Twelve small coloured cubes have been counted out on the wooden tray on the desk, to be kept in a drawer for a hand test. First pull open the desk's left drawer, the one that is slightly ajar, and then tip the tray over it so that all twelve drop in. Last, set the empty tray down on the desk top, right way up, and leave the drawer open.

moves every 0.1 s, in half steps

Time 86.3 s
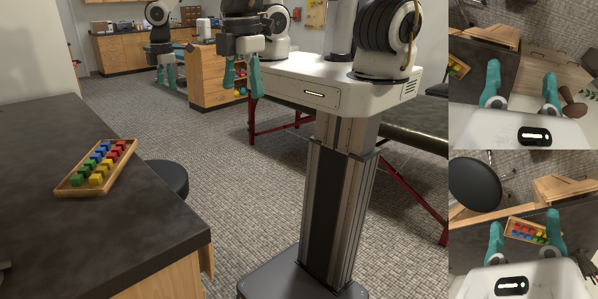C527 R455555468500600500557500418072e512450480 L507538383500600500557500418072e571448407

R502498501 L503498499
R502494501 L503494499
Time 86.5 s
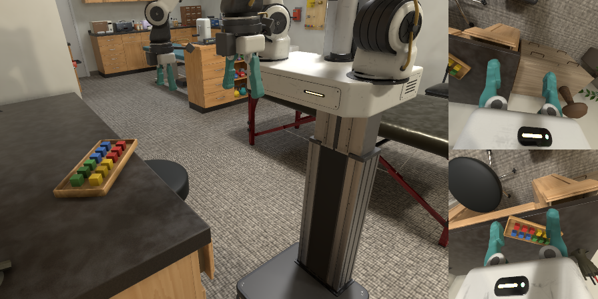C527 R455555468500600500557500418072e512451480 L507538383500600500557500418072e571448407

R502482501e500484500 L502482501e500484500
R503464499e500466500 L503466502e500466500
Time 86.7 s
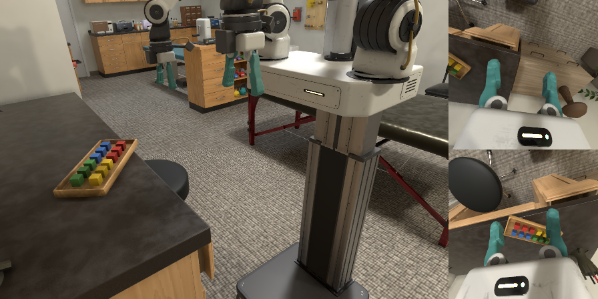C527 R455553468500600500557500418072e512450480 L507536383500600500557500418072e572447407

R503448499e502452501 L503450502e500452500
R504442500e504450500 L504442500e503450502
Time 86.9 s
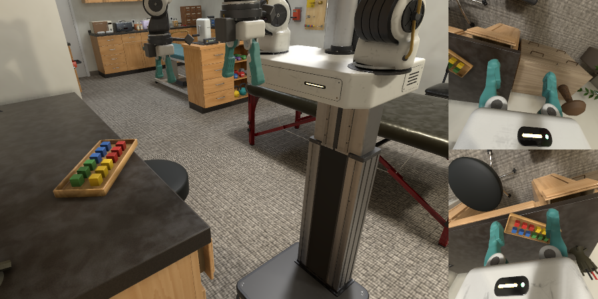C527 R455548468500600500557500418072e513445480 L507531383500600500557500418072e572443407

R503444502e504452500 L503442499e502452501
R502450501e500452500 L503448499e500454500
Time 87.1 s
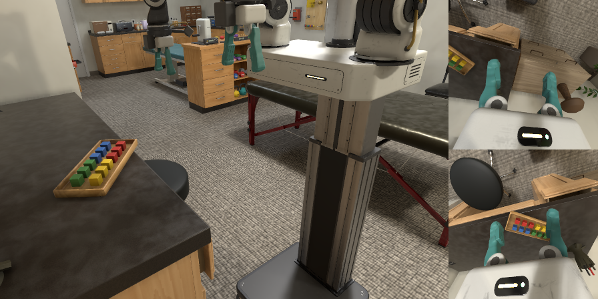C527 R455543468500600500557500418072e513440480 L507525383500600500557500418072e572438408

R502452501e498454499 L502454501e498454499
R503454499e498454499 L502454501e498454499
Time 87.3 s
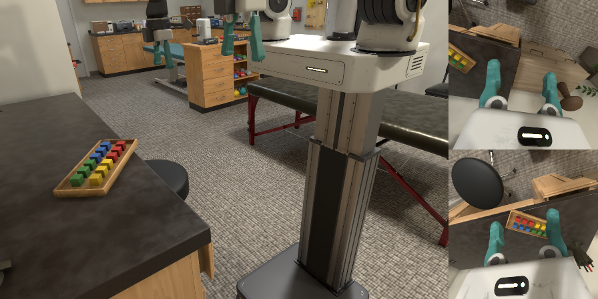C527 R455538468500600500557500418072e513436480 L507521383500600500557500418072e572434408

R503452499e500454500 L502452501e500454500
R503454499e500454500 L504454500e500454500
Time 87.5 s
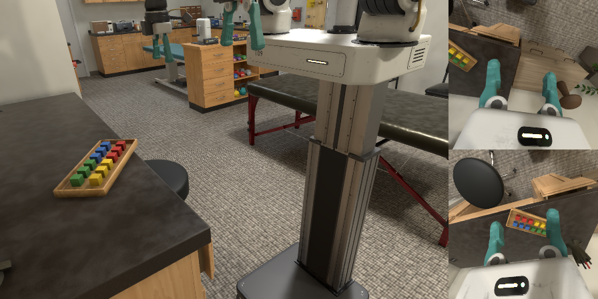C527 R455534468500600500557500418072e513432480 L507516383500600500557500418072e572429408

R502460501e494456499 L504462500e495456497
Re490470497 Le493468496
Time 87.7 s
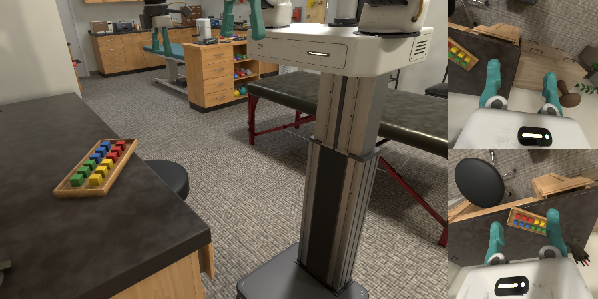C527 R455531468500600500557500418072e513427480 L507513383500600500557500418072e572425408

hold
hold
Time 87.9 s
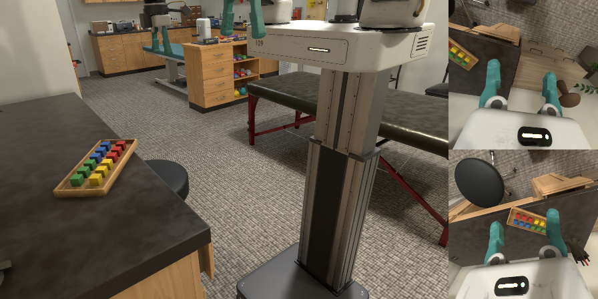C527 R455531468500600500557500418072e512426480 L507513383500600500557500418072e571423407

R503496499
hold
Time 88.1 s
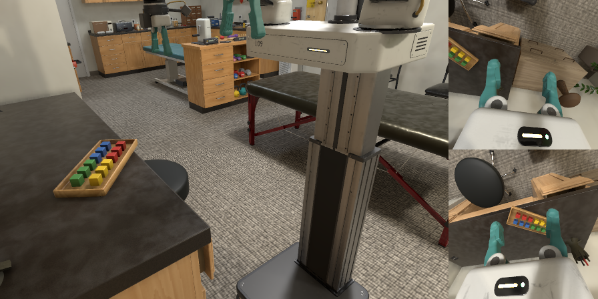C527 R455531467500600500557500418072e512426480 L507513383500600500557500418072e571423407

L504496500
L501504503499504502500
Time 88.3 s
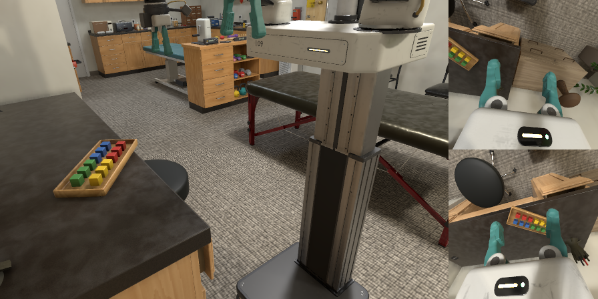C527 R455530467500600500557500418072e512426480 L507513383500600500557500418072e571423407

L493522508496512502500
L487546513492520502496
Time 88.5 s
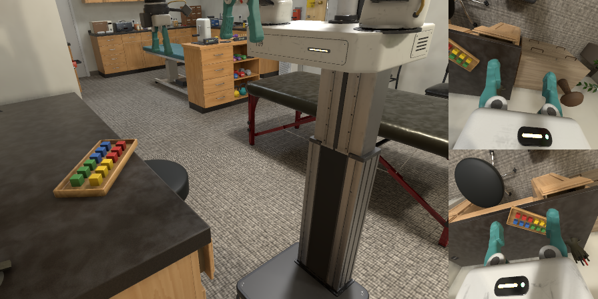C527 R455530467500600500557500418072e512426480 L506516384500600499553499415072e571423407

L480566518487530502500
L477578523486536504494
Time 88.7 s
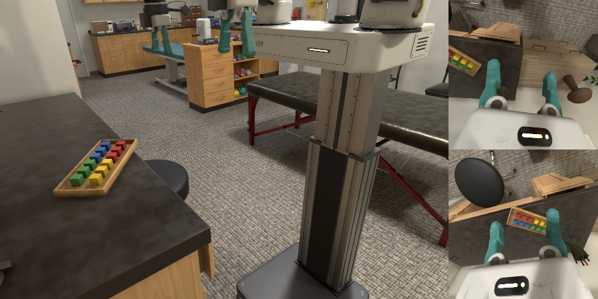C527 R455530467500600500557500418072e512426480 L503523385499600494544495410069e567424406

L476584525486540504500
R503498502 L478586526486540504500
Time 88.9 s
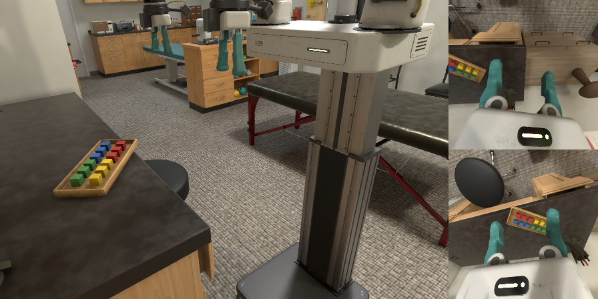C527 R455530467500600500557500418072e512426480 L501531388497600490532492406066e561426405

L476584525485540505500
L475586527485540505496
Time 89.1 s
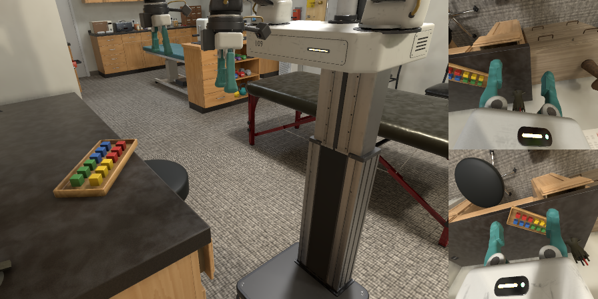C527 R455530468500600500557500418072e512426480 L498540390495599486519487403062e555429405

L473584526485540505500
L473586526485540505500
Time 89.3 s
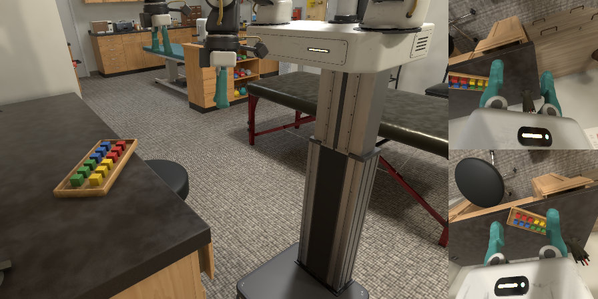C527 R455530468500600500557500418072e512426480 L495548392492598482506483402062e548433406

L474584524485540505500
L476586525485540505495
